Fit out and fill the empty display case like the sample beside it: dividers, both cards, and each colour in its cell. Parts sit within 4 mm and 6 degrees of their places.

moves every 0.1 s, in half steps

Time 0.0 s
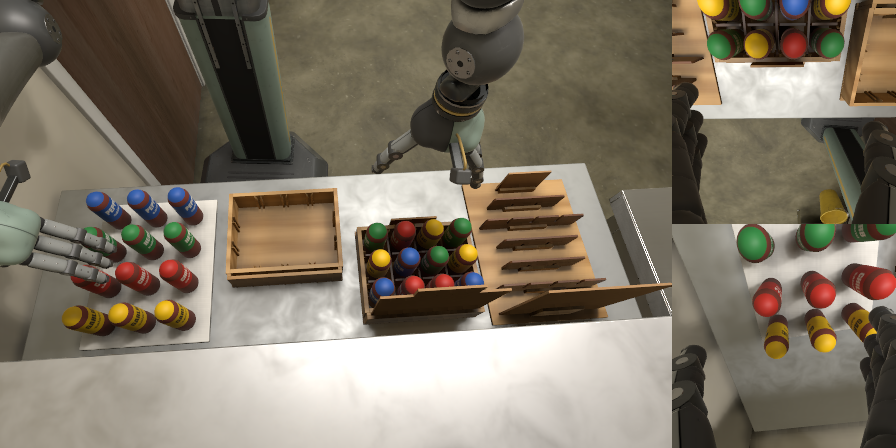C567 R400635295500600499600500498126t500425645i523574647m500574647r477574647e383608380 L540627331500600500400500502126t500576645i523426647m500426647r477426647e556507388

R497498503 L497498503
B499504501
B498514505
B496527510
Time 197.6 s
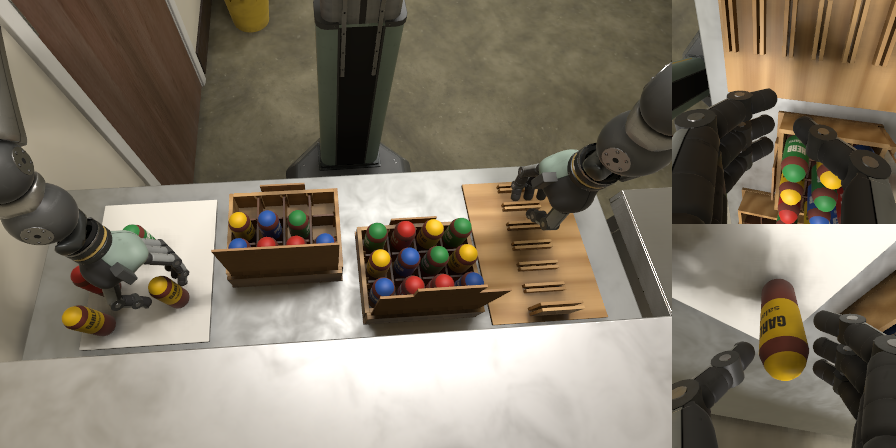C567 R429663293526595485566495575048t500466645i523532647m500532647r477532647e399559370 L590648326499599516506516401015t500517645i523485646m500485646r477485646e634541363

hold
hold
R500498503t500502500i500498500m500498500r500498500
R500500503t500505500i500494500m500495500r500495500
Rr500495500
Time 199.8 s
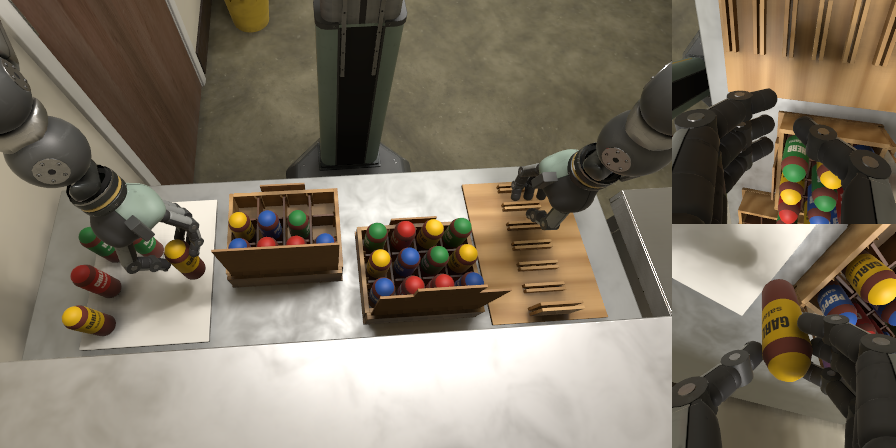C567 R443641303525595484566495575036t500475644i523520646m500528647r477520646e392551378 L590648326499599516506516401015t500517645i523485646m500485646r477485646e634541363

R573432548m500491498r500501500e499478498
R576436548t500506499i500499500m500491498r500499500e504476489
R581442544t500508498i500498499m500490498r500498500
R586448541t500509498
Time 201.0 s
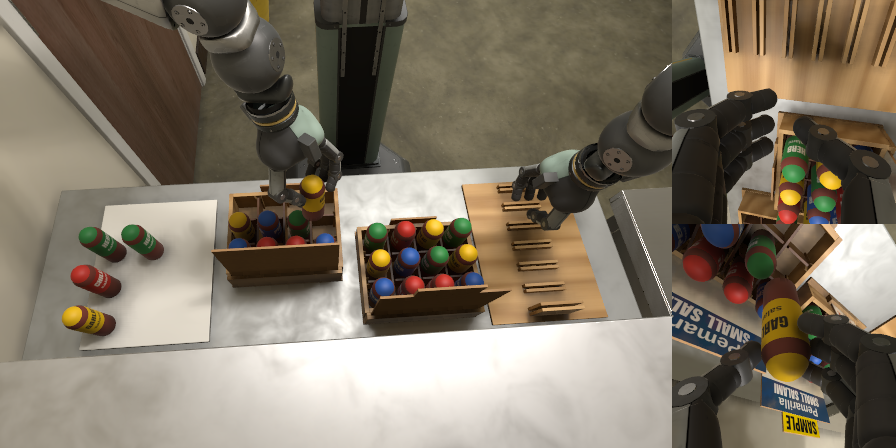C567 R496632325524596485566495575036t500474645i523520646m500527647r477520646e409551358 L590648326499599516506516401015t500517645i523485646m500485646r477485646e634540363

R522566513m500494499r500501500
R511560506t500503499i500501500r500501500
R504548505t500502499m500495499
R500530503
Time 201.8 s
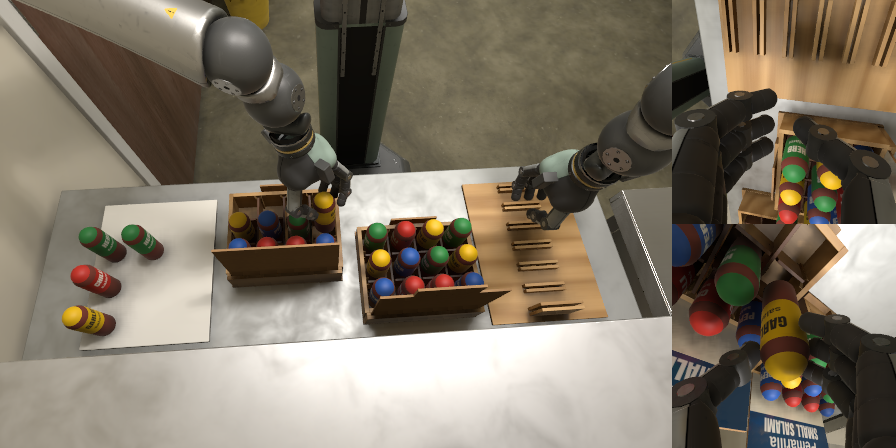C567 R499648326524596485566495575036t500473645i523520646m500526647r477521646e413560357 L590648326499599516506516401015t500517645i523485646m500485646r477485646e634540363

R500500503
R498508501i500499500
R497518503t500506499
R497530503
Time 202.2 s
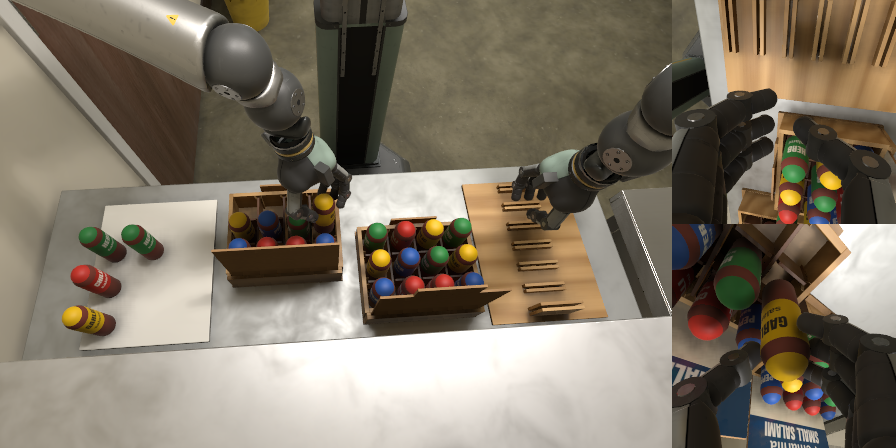C567 R499650326524596485566495575035t500474645i523519646m500527647r477520646e413561357 L590648326499599516506516401015t500517645i523485646m500485646r477485646e634540363

R498538501
R501540502t500505499m500494499e506514498
R501538502t500504499i500501500
R500530503r500501500
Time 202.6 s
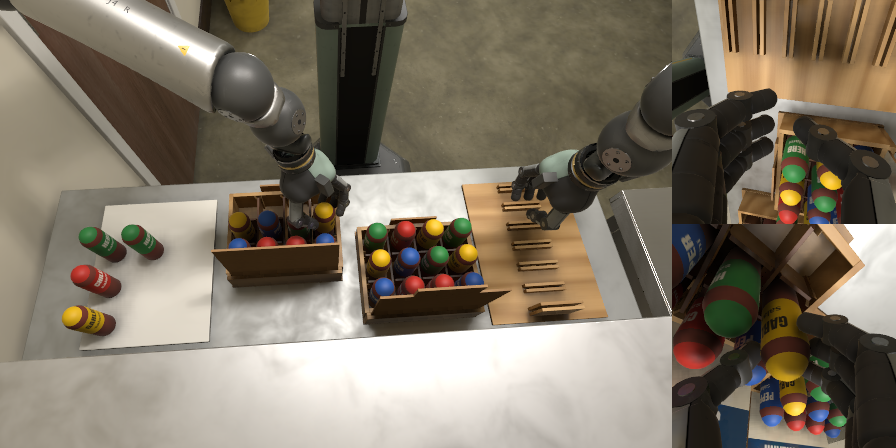C567 R499659326525596485566495575036t500474645i523519646m500527647r477520646e414565357 L590648326499599516506516401015t500517645i523485646m500485646r477485646e634541363

R498522504t500503499
R500512503i500501500m500494498
hold
Rt500504499m500493498
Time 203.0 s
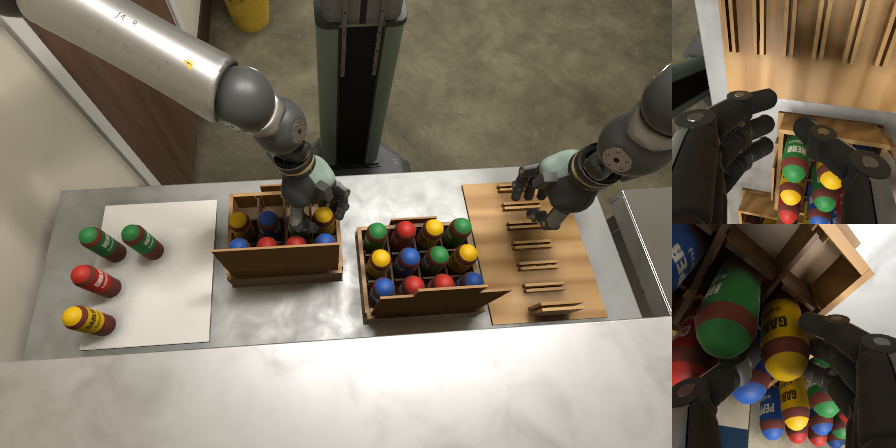C567 R499663326524596485566495575036t500473645i523520646m500527647r477521646e414567357 L590648326499599516506516401015t500517645i523485646m500485646r477485646e634541363

R500498503t500506499i500499500r500499500
hold
Rt500507499m500492499
Rt500505499m500494499
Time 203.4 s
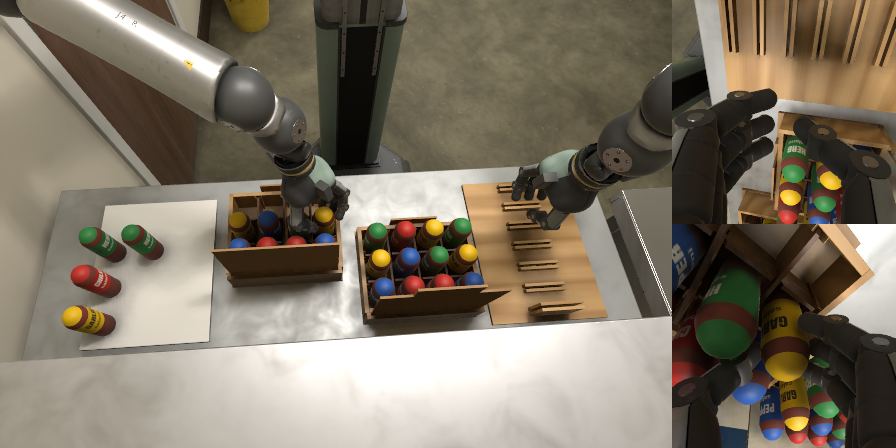C567 R499663326525596485566495575035t500474645i523520646m500527647r477520646e414567357 L590648326499599516506516401015t500517645i523485646m500485646r477485646e634541363

R501500502t500501500m500498500
Rt500499500i500501500m500500499r500501500
Rt500498500i500502500
Rm500500499r500502500
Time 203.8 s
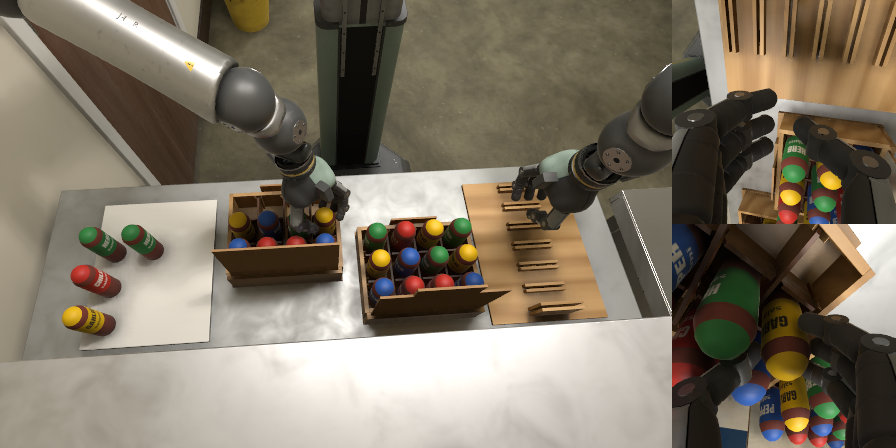C567 R499663326525596485566495575038t500473646i523520646m500528647r477521646e414567357 L590648326499599516506516401015t500517645i523485646m500485646r477485646e634541363

Rt500498500i500502500m500501500r500502500
R498496501t500497499i500504500m500503500r500504500
R498482501t500494499i500509500m500506500r500509500
R498468501i500509501r500509501
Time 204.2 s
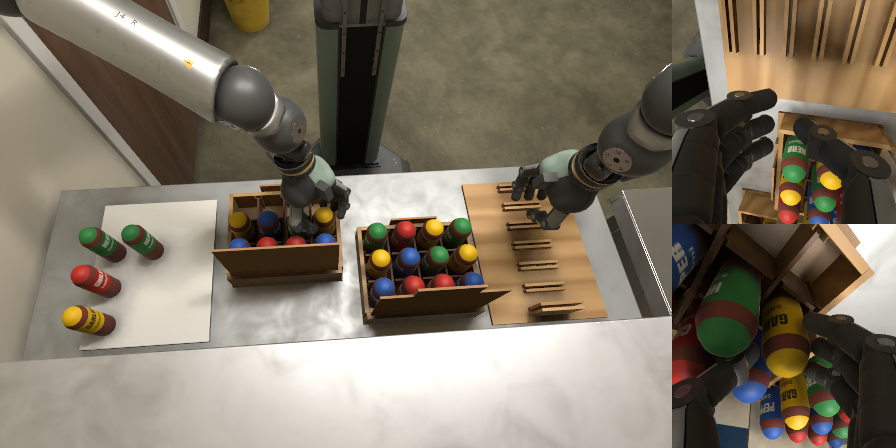C567 R499662326525596485566495575043t500470645i523525646m500531647r477525646e414566357 L590648326499599516506516401015t500517645i523485646m500485646r477485646e634541363

R493460501504500505500m500503500r500507500
R484460500509500513500i500504500m500500499
R470464497514498519500m500499500
R459472496518498521500m500499500
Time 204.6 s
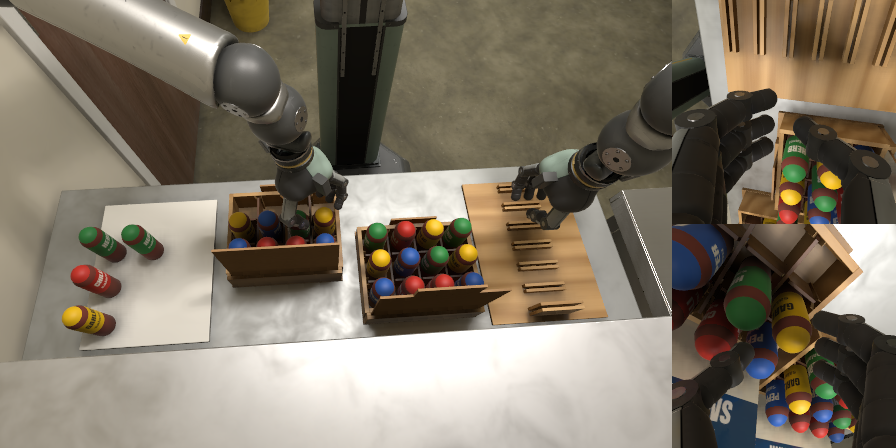C567 R495654326517598491566496575049t500466645i523531647m500533646r477532646e416561354 L590648326499599516506516401015t500517645i523485646m500485646r477485646e634541363

R459480496517500520500
R466486498513500518500e527470476
R477492498509498513500e530470477
R490494498507498508500e522478483
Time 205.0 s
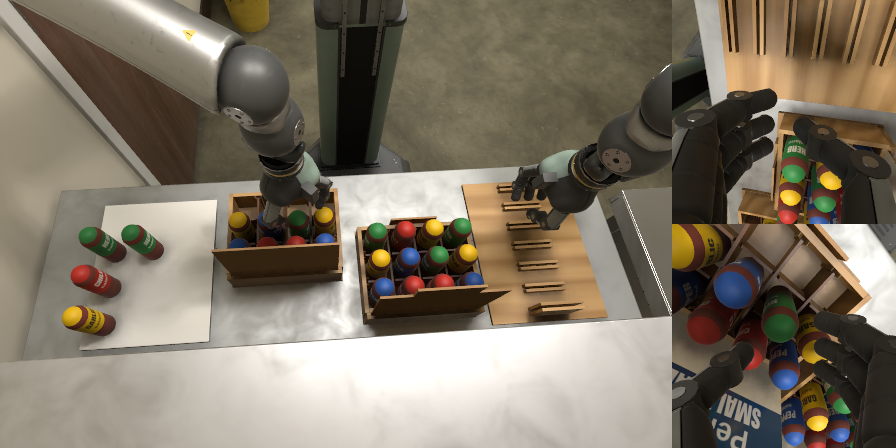C567 R487651325504600501566497575049t500466645i523532646m500532646r477532646e421554350 L590648326499599516506516401015t500517645i523485646m500485646r477485646e634540363

R498498501504500505500e515490490
hold
hold
R498498501
hold
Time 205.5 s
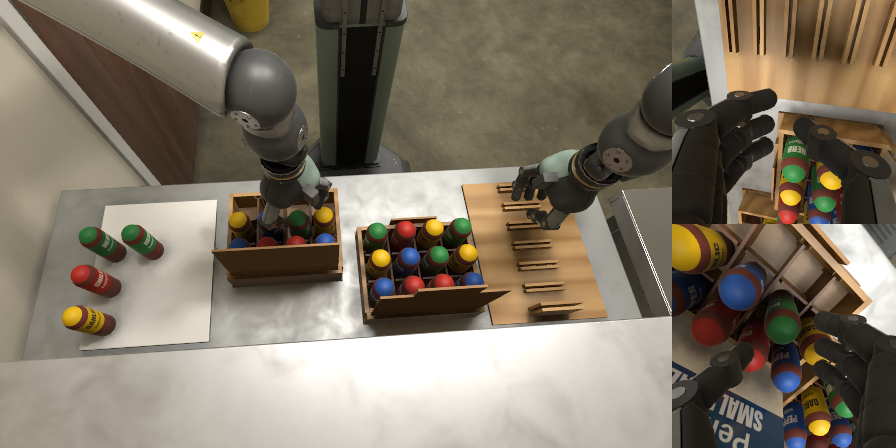C567 R487651324502600502566497575049t500466645i523532646m500532646r477532646e422553349 L590648326499599516506516401015t500517645i523485646m500485646r477485646e634540363

hold
hold
R498500501
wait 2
R500498503
hold
Ri500510501r500510501
hold
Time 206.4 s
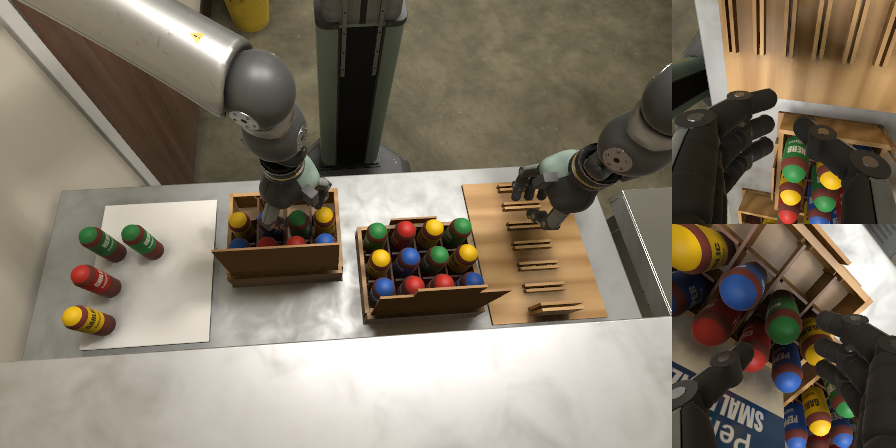C567 R487651324502600502566497575049t500466645i523534647m500532646r477534646e422553349 L590648326499599516506516401015t500517645i523485646m500485646r477485646e634540363

Ri500510500r500510500
Ri500510500r500510500
Ri500510500r500510500
Ri500510499r500510499
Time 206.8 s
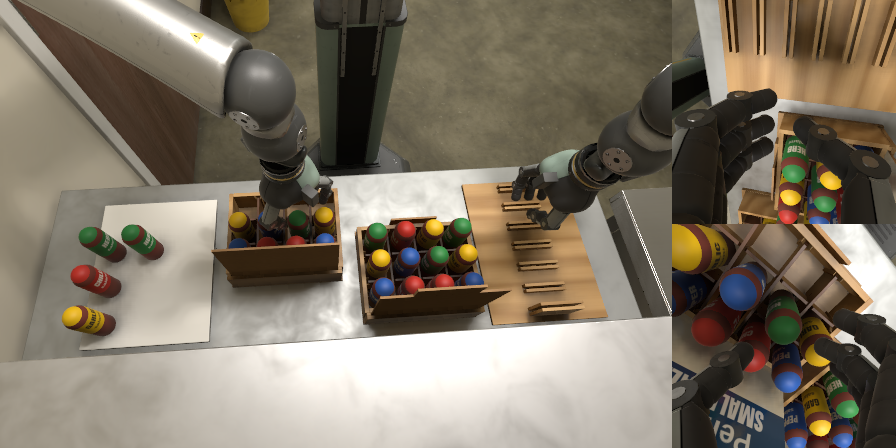C567 R487651324502600502566497575049t500466645i523548647m500532646r477548647e422553349 L590648326499599516506516401015t500517645i523485646m500485646r477485646e634540363

Ri500510499r500510499
Ri500510499r500510499
Ri500510498r500510498
Ri500510498r500510498
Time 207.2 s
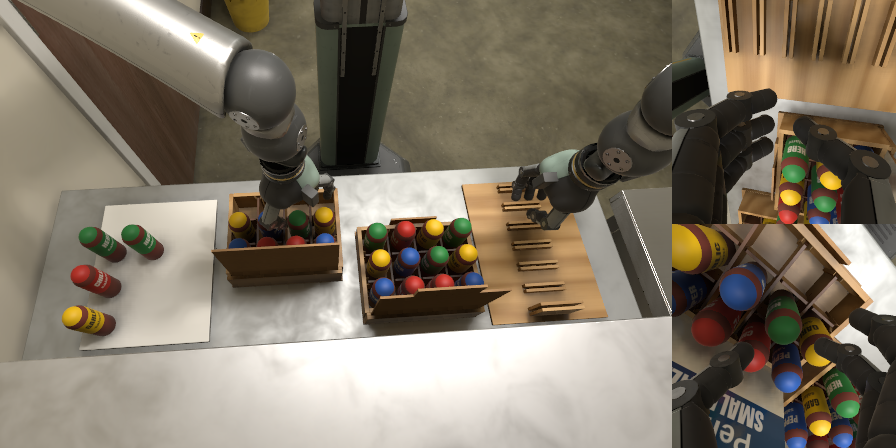C567 R487651324502600502566497575049t500466645i523560646m500532646r477560646e422553349 L590648326499599516506516401015t500517645i523485646m500485646r477485646e634540363

Ri500510498r500510498
Ri500510497r500510497
Ri500510497r500510497
R500508503
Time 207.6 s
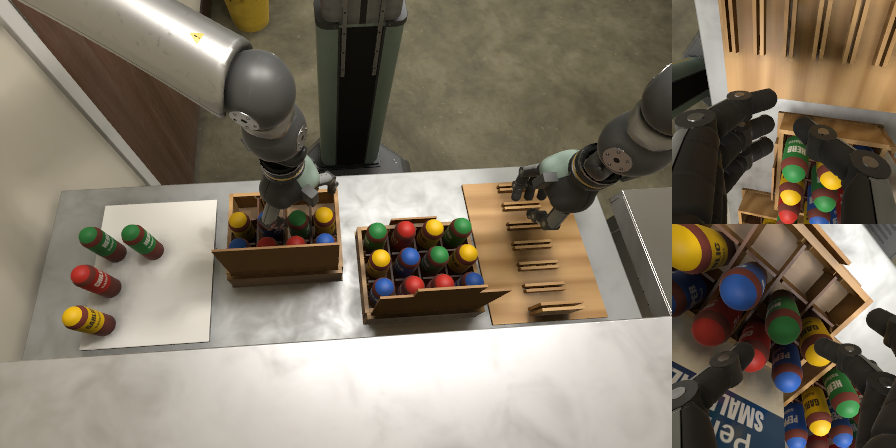C567 R487651324502600502566497575049t500466644i523572643m500532646r477572643e422553349 L590648326499599516506516401015t500517645i523485646m500485646r477485646e634540363

R500526503i500505498
R501538504i500504499r500503499
R500538503r500503499
R500534503
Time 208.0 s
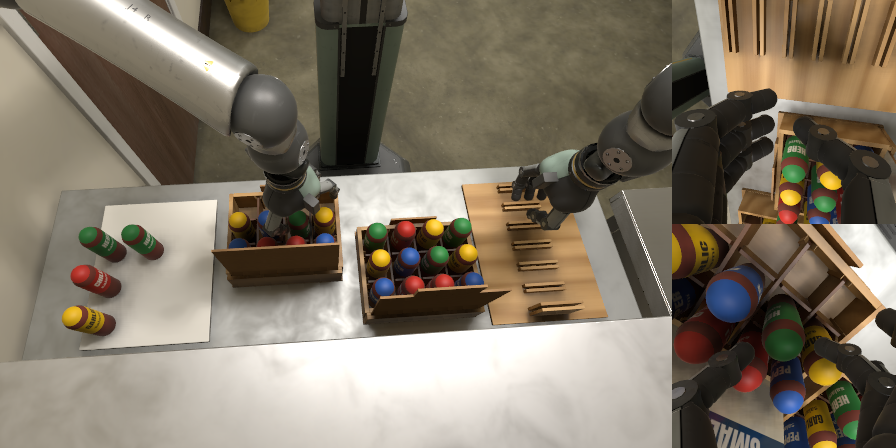C567 R487659325502600503566497575048t500466644i523576641m500532646r477576641e423557349 L590648326499599516506516401015t500517645i523485646m500485646r477485646e634540363

R500526503i500502500r500502500
R500516503i500502500r500502500
R500508503i500502499r500502500
Rt500501500i500503499r500502499
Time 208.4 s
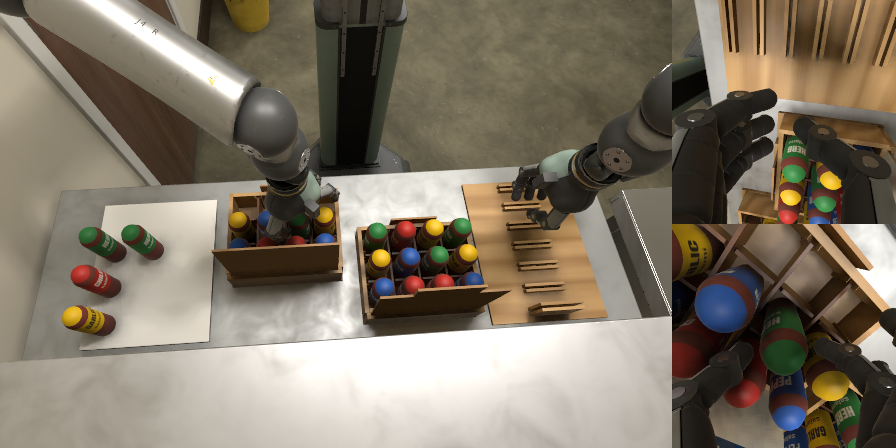C567 R487662324502600502566497575049t500465645i523579641m500532646r477578641e424560349 L590648326499599516506516401015t500517645i523485646m500485646r477485646e634540363

Rr500502499
Rr500502500
Rt500505502i500502500m500497501
Rt500503502r500501500
Rt500503502i500502500r500502499
Rt500505501i500503499m500497501r500503499
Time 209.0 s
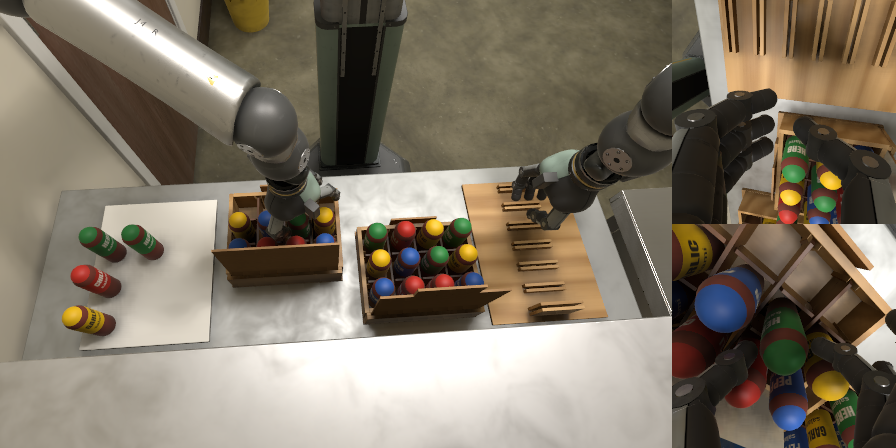C567 R487662324502600502566497575043t500469647i523583640m500530647r477581640e424560349 L590648326499599516506516401015t500517645i523485646m500485646r477485646e634540363

Rt500506500i500503499m500497501
Rt500507500i500503499
Rt500507500i500503499m500497501r500502500
Rt500507500i500503499
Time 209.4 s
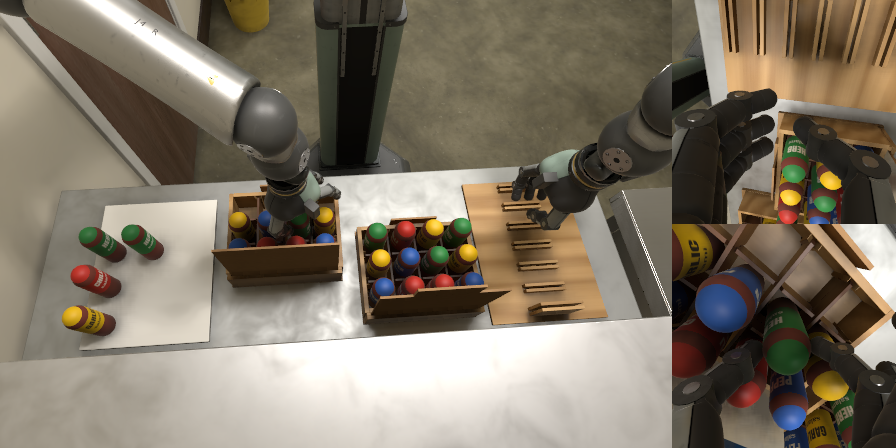C567 R487662324502600502566497575037t500475647i523587639m500529649r477585640e424560349 L590648326499599516506516401015t500517645i523485646m500485646r477485646e634540363

R500498503t500507500i500503499m500497501r500502499
Rt500508499i500503498r500503498
Ri500503498m500495500
hold
Rm500493499r500501500
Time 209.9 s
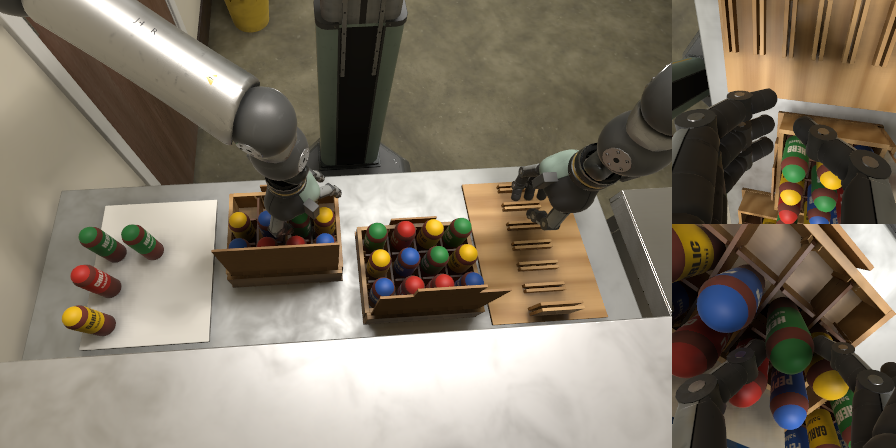C567 R487662324502600502566497575035t500478647i523591636m500531650r477588638e424559349 L590648326499599516506516401015t500517645i523485646m500485646r477485646e634540363

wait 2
R500498503
R500496503
R500494503
R498494504
R495496504
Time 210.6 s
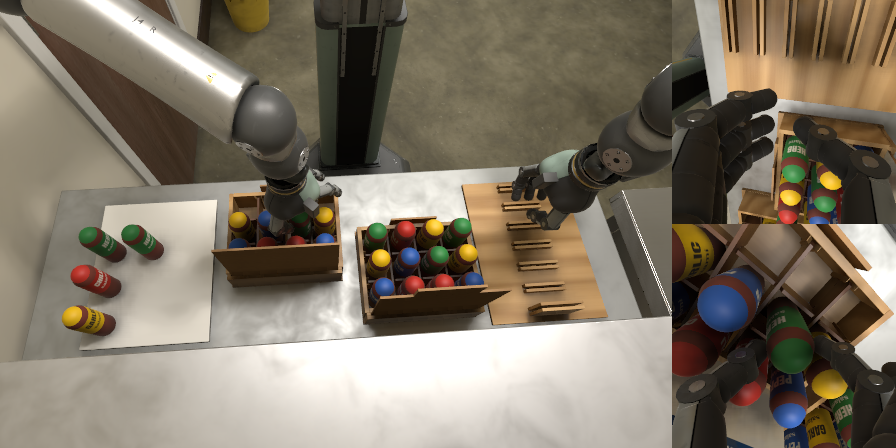C567 R487662325502600502566497575035t500478647i523591636m500531650r477588638e424559349 L590648326499599516506516401015t500517645i523485646m500485646r477485646e634540363

R495498504
R495498504
R498500504
R500502503
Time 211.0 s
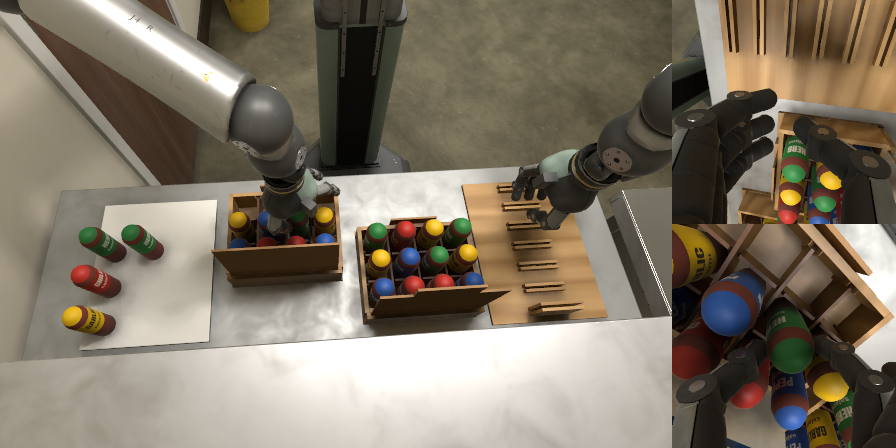C567 R486662325502600502566497575035t500478647i523591636m500531650r477588638e423559350 L590648326499599516506516401015t500517645i523485646m500485646r477485646e634540363

hold
hold
Rt500494500i500501500m500503499r500502499
Rt500495499
Ri500501500
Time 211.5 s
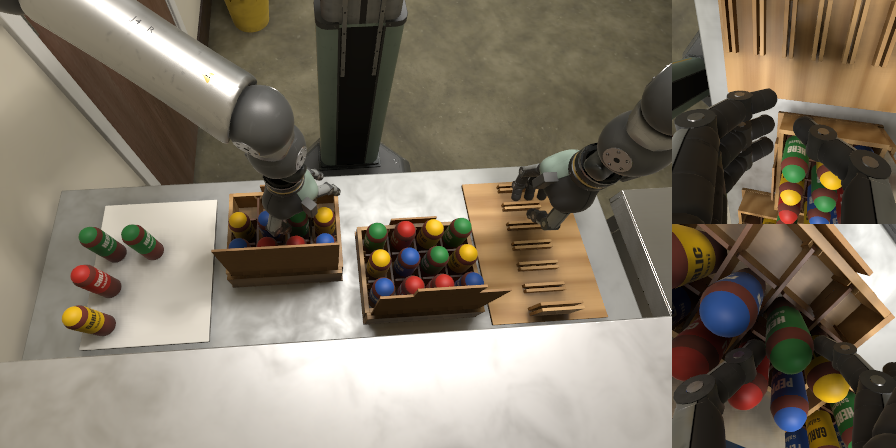C567 R486662325502600502566497575040t500475647i523592636m500532650r477589638e423559350 L590648326499599516506516401015t500517645i523485646m500485646r477485646e634540363

Rt500495499i500502499m500503499r500502499
Rt500493500i500503498m500503499
Rt500492500r500502499
Rt500493500i500502499m500501499r500502499
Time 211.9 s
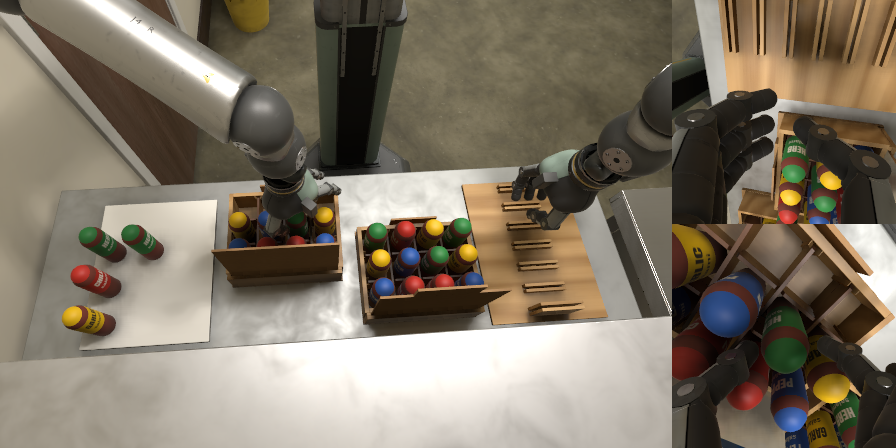C567 R486662325502600502566497575049t500469647i523595635m500536649r477591637e423559350 L590648326499599516506516401015t500517645i523485646m500485646r477485646e634540363

Rt500495499i500502499m500499499
Rt500498499r500502499
Ri500502498m500498499
Rt500501499i500503498m500498499r500502499
Ri500502498r500502499
R498496501
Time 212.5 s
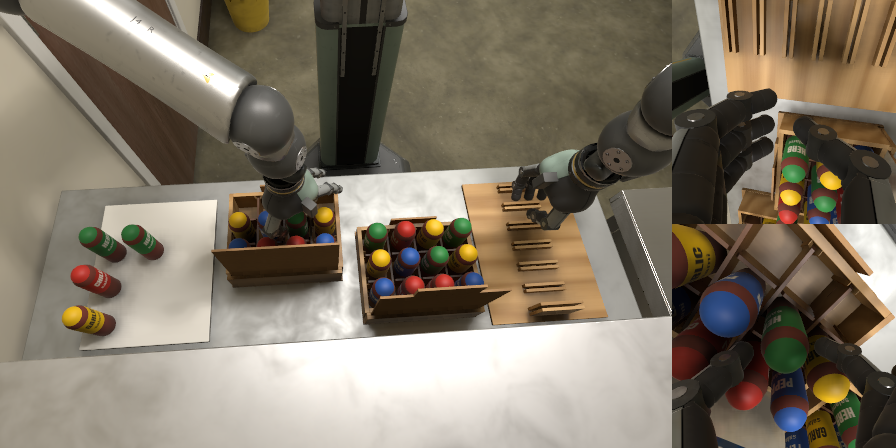C567 R486662325502600502566497575050t500465645i523599632m500533647r477595635e423559350 L590648326499599516506516401015t500517645i523485646m500485646r477485646e634540363

R498484501r500502499
R500468503i500500501r500502499
R500448503i500499501r500502498
R500440503i500500501r500502498e496458495
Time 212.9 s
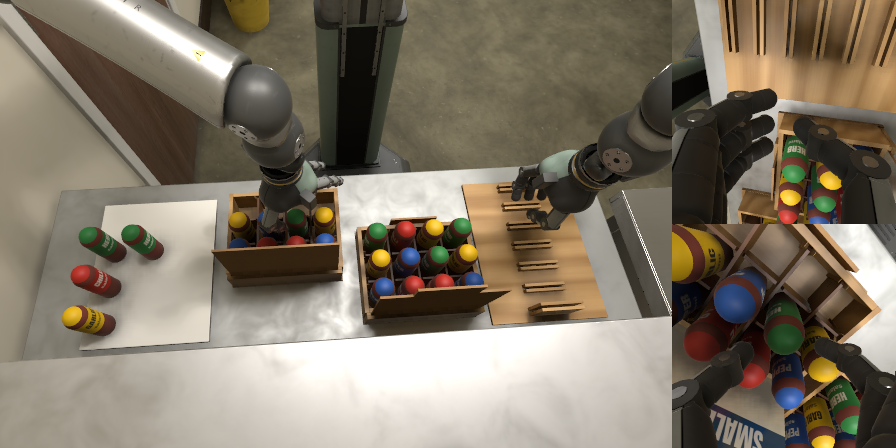C567 R486654325502600502566497575049t500466645i523598633m500533647r477597633e422556350 L590648326499599516506516401015t500517645i523485646m500485646r477485646e634540363

R501458502e500464494
Ri500501499r500501500
R500498503i500501499
Rr500501500
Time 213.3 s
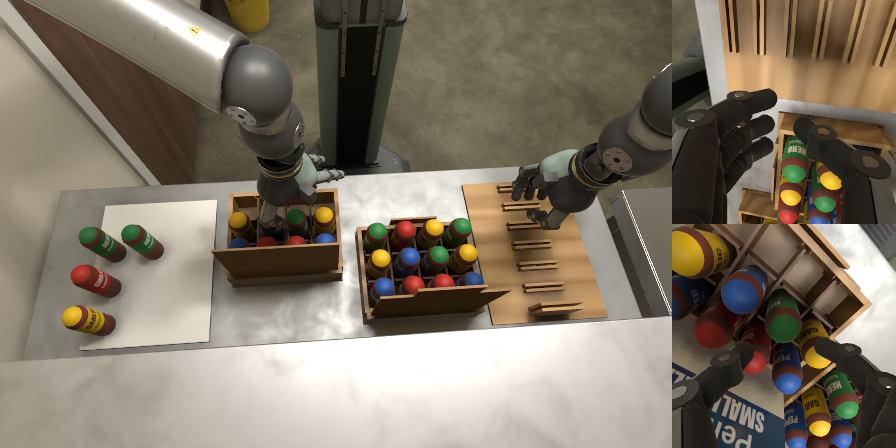C567 R486650325502600502566497575049t500466645i523599632m500533647r477599632e421552349 L590648326499599516506516401015t500517645i523485646m500485646r477485646e634541363

R496500501t500501500i500473515m500499500r500473515
R480498501i500469515r500469515
R460496500i500470512r500470511
R439498497i500481503r500482503
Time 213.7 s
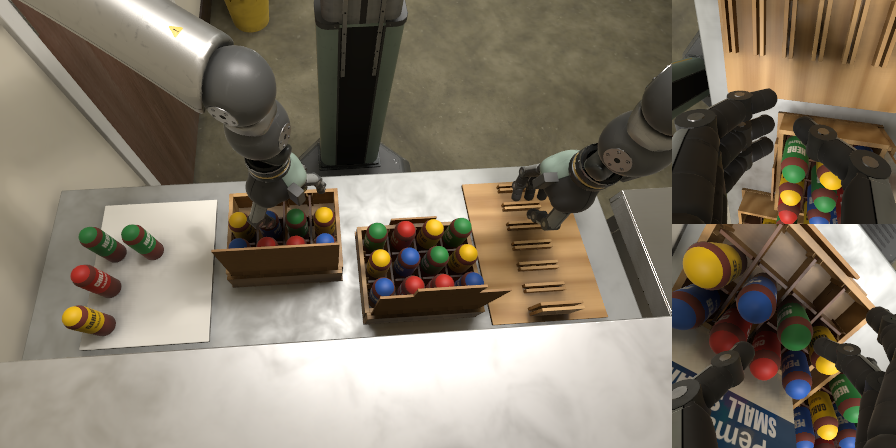C567 R480650324502600502566497575048t500466645i523568647m500532647r477568647e418551351 L590648326499599516506516401015t500517645i523485646m500485646r477485646e634541363

R424500495i500487501r500488501
R408500492500500497500i500489500r500490500
R398500493498500494500i500490500r500489500
R393500493495502494500i500489500r500490500e435486562
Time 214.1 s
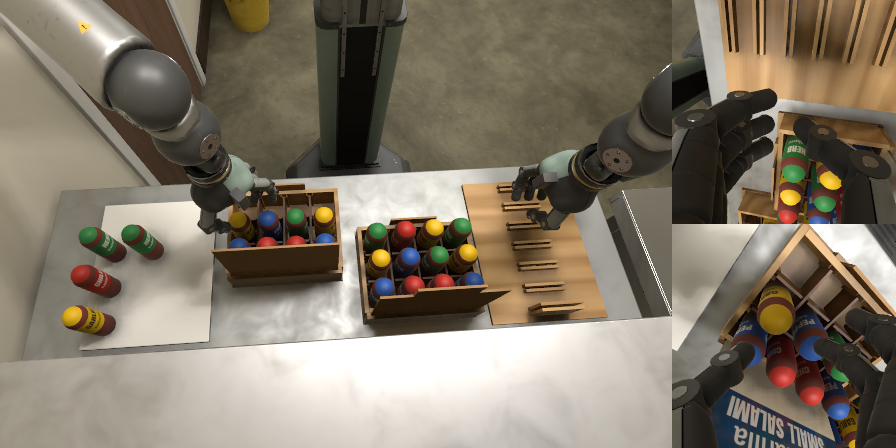C567 R460651322505600501566496575048t500466645i523554647m500532647r477554647e405550362 L590648326499599516506516401015t500517645i523485646m500485646r477485646e634541363

R391500494493502492500i500489500r500489500
R390498492493500492500i500489500r500489500
R390500495493500492500i500489500r500489500
R393498493493500492500i500489500r500489500
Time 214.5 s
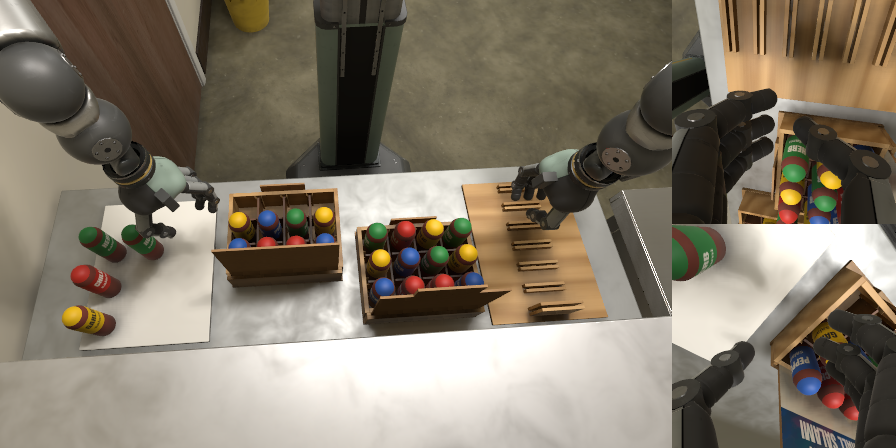C567 R436651320511599497566495575048t500466645i523541647m500532647r477542647e392548377 L590648326499599516506516401015t500517645i523485646m500485646r477485646e634541363

R390498492493500492500i500489500r500489500
R390498492493500492500t500503499i500500499m500498499r500500499
R393496493493502492500t500500499i500499500m500500499r500499500
R398494493495502494500i500497500m500501500r500497500
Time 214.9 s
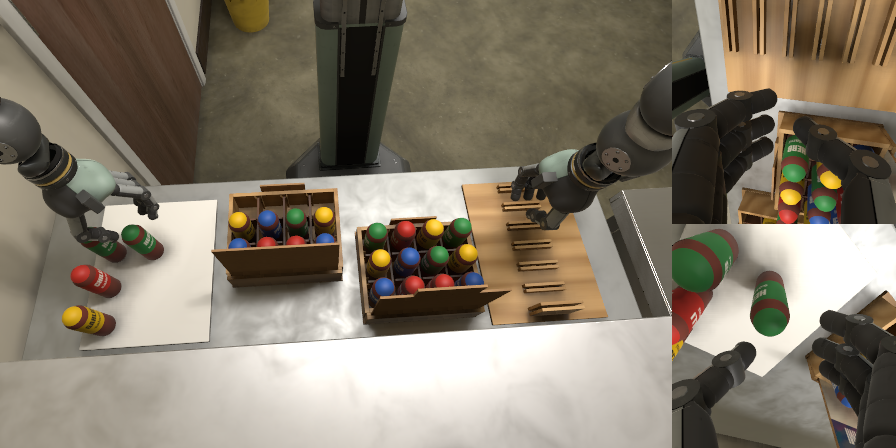C567 R412650317517598492566494575046t500467645i523536647m500531646r477537647e386548389 L590648326499599516506516401015t500517645i523485646m500485646r477485646e634541363

R404496493496500495500t500501500i500498500m500500501r500498500
R421496495497500497500t500506499i500497499m500497500r500497499
R435496495t500499500i500498500m500500501r500497500e503494492
R455500497m500501500
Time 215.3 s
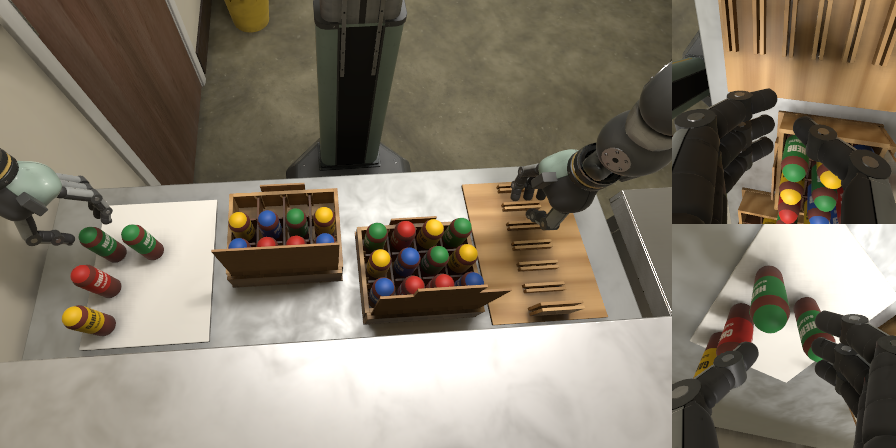C567 R395650316520598491566494575044t500469644i523533646m500531647r477533646e385548391 L590648326499599516506516401015t500517645i523485646m500485646r477485646e634541363

R472500498t500497501
R489502502
hold
R503498503
hold
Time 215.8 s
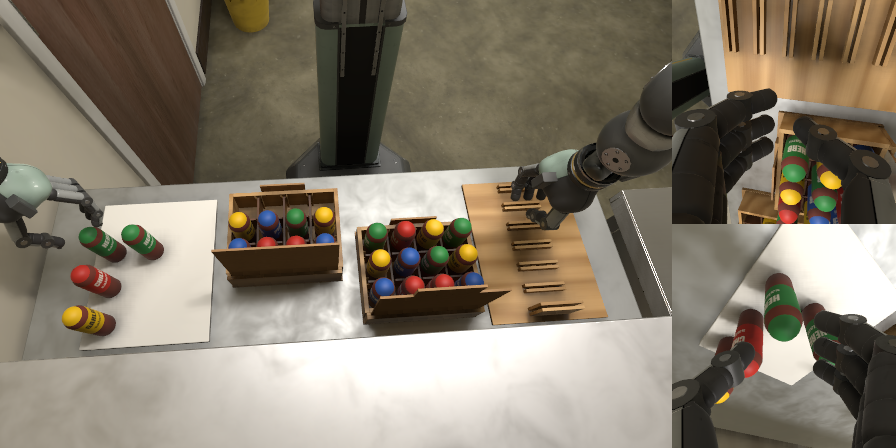C567 R392651315519598491566494575048t500466645i523532647m500532647r477532647e385548390 L590648326499599516506516401015t500517645i523485646m500485646r477485646e634541363

hold
hold
R503496503
hold
R504496502
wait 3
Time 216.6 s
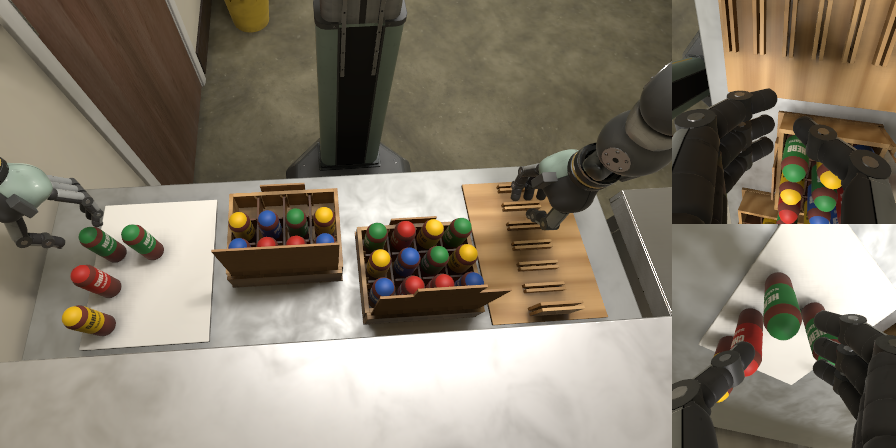C567 R393651315519598491566494575048t500466645i523532647m500532647r477532647e385547390 L590648326499599516506516401015t500517645i523485646m500485646r477485646e634541363

R504514505
R505532503498500501500
R505540503
R504538502
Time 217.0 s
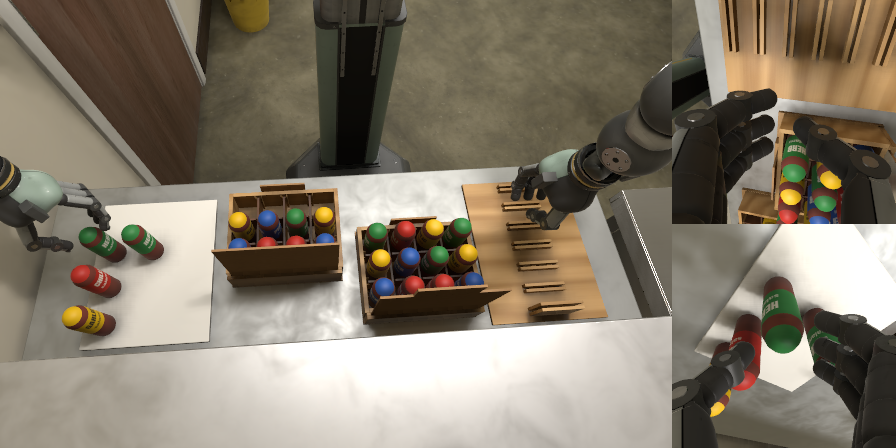C567 R393657315519598490566495575048t500466645i523532647m500532647r477532647e386549388 L590648326499599516506516401015t500517645i523485646m500485646r477485646e634541363

R503532503
R501524504
hold
R503502503
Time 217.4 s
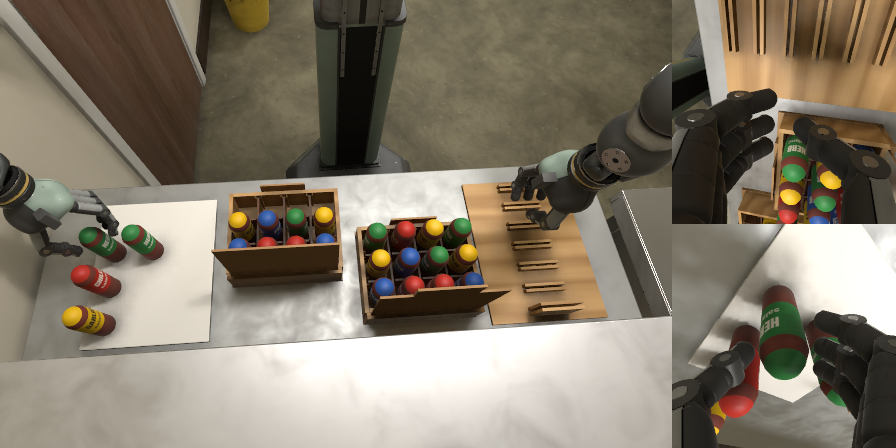C567 R393663316519598491566495575048t500466645i523532647m500532647r477532647e387552387 L590648326499599516506516401015t500517645i523485646m500485646r477485646e634541363

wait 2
Rt500502500i500498500m500498500r500498500
R501498502t500505500i500495500m500495500r500495500
Rt500505500i500495500m500495500r500495500
Rt500505500i500495500m500495500r500495500
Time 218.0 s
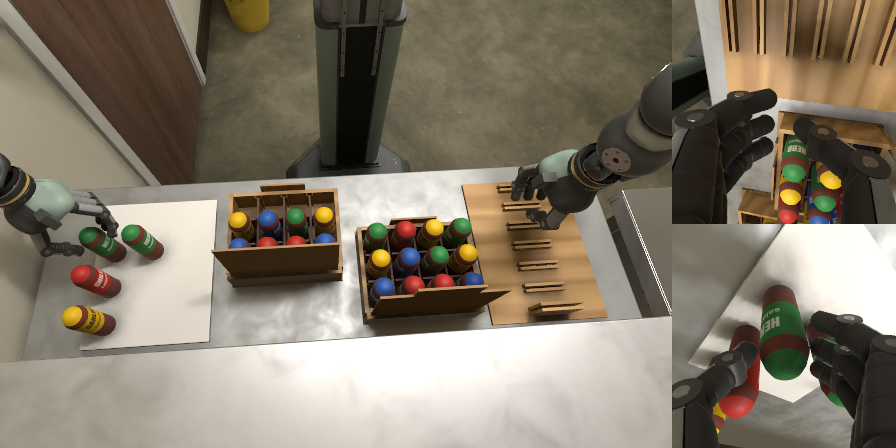C567 R393663315519598490566495575041t500470645i523529647m500529647r477528647e387552386 L590648326499599516506516401015t500517645i523485646m500485646r477485646e634541363

Rt500505500i500495500m500495500r500495500
Rt500503500i500499500m500498500r500499500
Rt500508498i500497499m500496499r500497499
Rt500514495i500495498m500493497r500495498
Rt500515495i500494498m500491497r500493498
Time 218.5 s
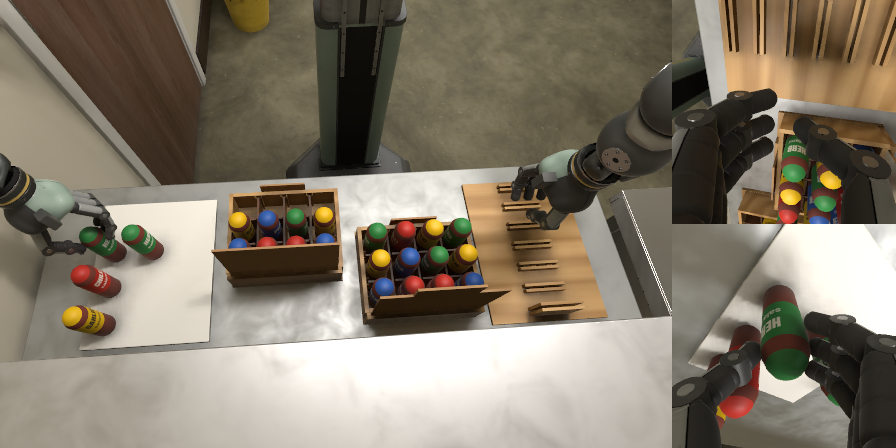C567 R393663315519598490566495575035t500475645i523523646m500528647r477523646e387552386 L590648326499599516506516401015t500517645i523485646m500485646r477485646e634541363

Rt500514496i500494499m500488497r500493499
Rt500510497m500485497
R503494503m500484497
R505478506t500508498i500499500m500488498r500498500
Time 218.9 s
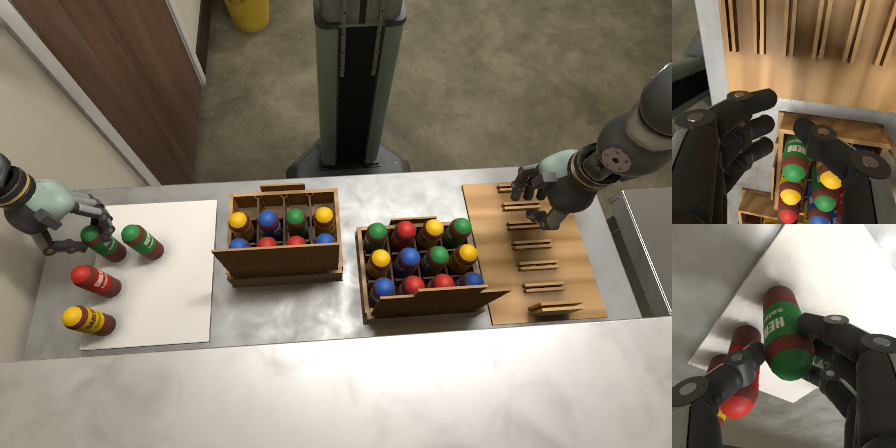C567 R393663315519598490566495575034t500477644i523519645m500529647r477518645e387552387 L590648326499599516506516401015t500517645i523485646m500485646r477485646e634541363

R509460511t500507498i500501500m500489498r500500499
R522450526t500505499m500490498r500501500
R538448541t500504499i500502501m500491498r500502500
R553450555t500503500r500502501
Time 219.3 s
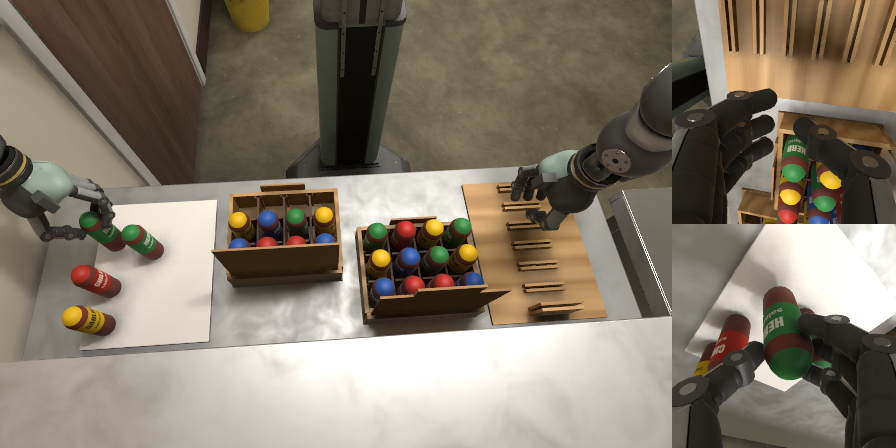C567 R398654320518598490566495575035t500476644i523520645m500529647r477519645e383548394 L590648326499599516506516401015t500517645i523485646m500485646r477485646e634541363

R567452561t500502500i500502501
R581462562m500492498
R590470552r500501500
R601482537t500502499i500501500m500494499r500501500
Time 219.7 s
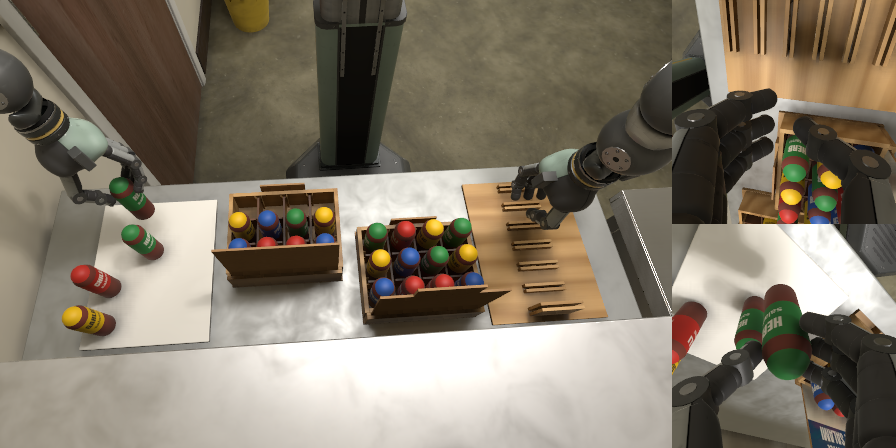C567 R414646333518598490566495575036t500475645i523521646m500528647r477520646e380546405 L590648326499599516506516401015t500517645i523485646m500485646r477485646e634541363

R608492523r500502500
R607500513i500501500
R607502507499498498500t500504499m500493499e515504444
R606504506t500506499i500499500m500492499r500499500e522500433
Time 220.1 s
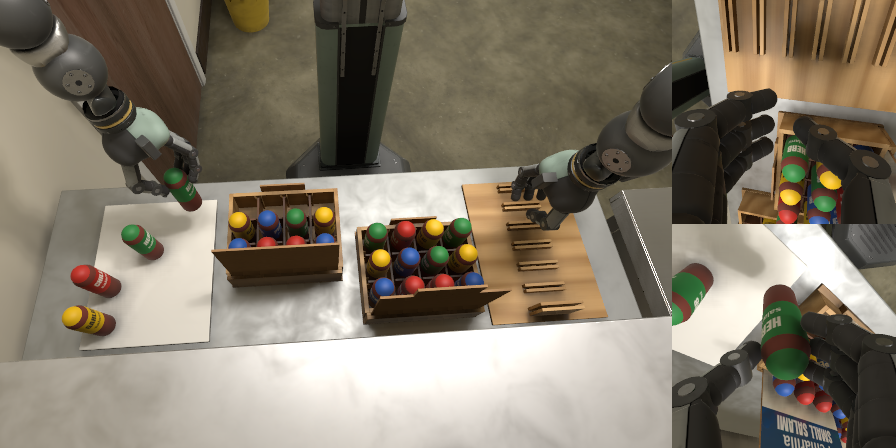C567 R437646336518598490566495575036t500474645i523522646m500527647r477522646e382547398 L590648326499599516506516401015t500517645i523485646m500485646r477485646e634541363

R596502504t500508498m500491498r500498500
R581502504
R565500505t500507498i500498500m500492498r500498500
R546504505t500505499i500499500r500499500
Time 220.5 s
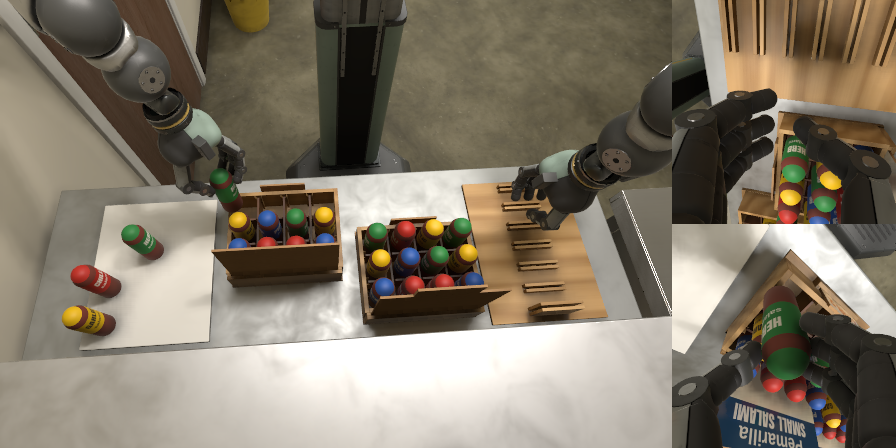C567 R455647337519598490566495575035t500475645i523521646m500527647r477520646e387548386 L590648326499599516506516401015t500517645i523485646m500485646r477485646e634541363

R528506505t500504499i500501500m500493498
R513504502t500503499r500501500
R504500502m500494498r500502500
Rt500502499i500501500
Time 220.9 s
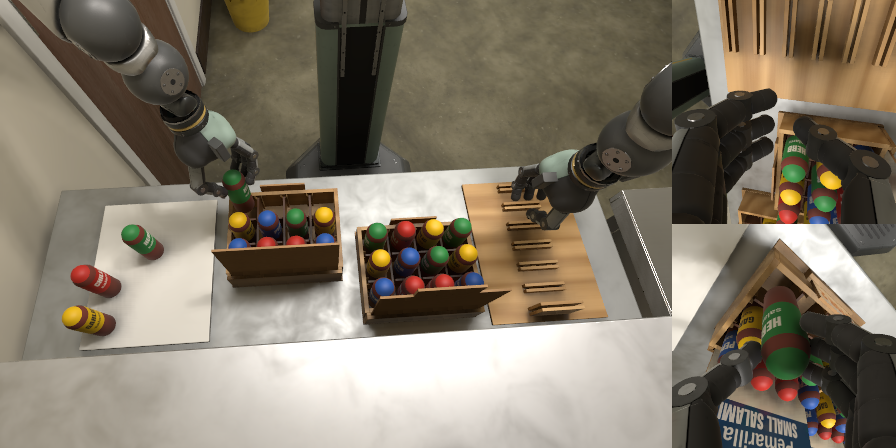C567 R459648337519598490566495575036t500474645i523522646m500527647r477521646e389549383 L590648326499599516506516401015t500517645i523485646m500485646r477485646e634541363

Rt500504499m500493499r500501500
Rt500506499i500499500m500492499r500499500
Rt500509498i500498500m500491498r500498500
R500498503
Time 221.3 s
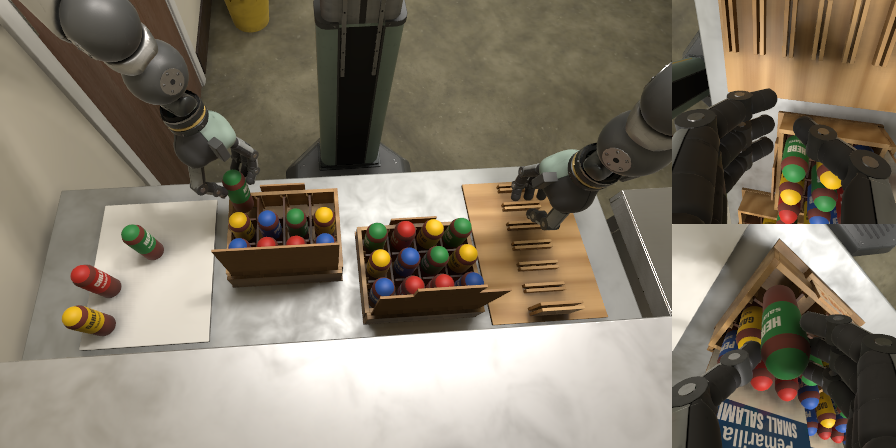C567 R459648337519598490565495575035t500474645i523521646m500527647r477521646e389549383 L590648326499599516506516401015t500517645i523485646m500485646r477485646e634541363

R498498501t500507498m500492498
Rt500504499i500501500m500493498
Rt500503499r500501500
Rt500502499i500502500m500494498r500502500
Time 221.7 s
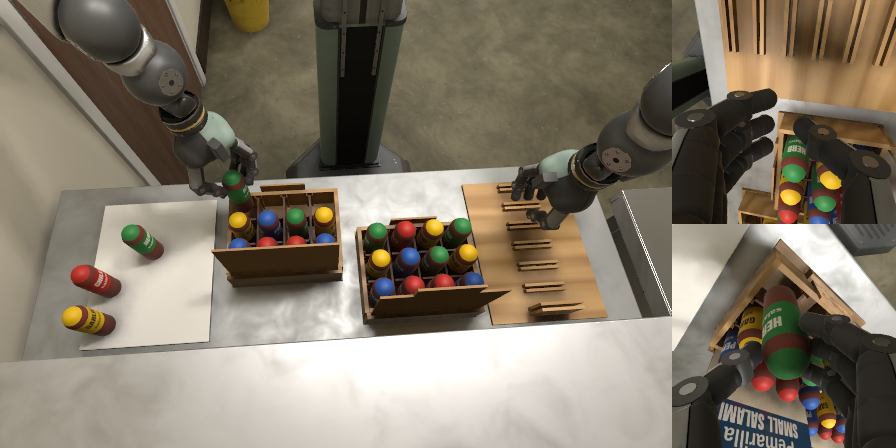C567 R459648337519598490565495575035t500475645i523521646m500528647r477520646e389549383 L590648326499599516506516401015t500517645i523485646m500485646r477485646e634541363

hold
R500502503m500494499
R500512503503500500500t500506499i500499500m500492499r500499500
R501524502t500509498i500498500m500491499r500498500
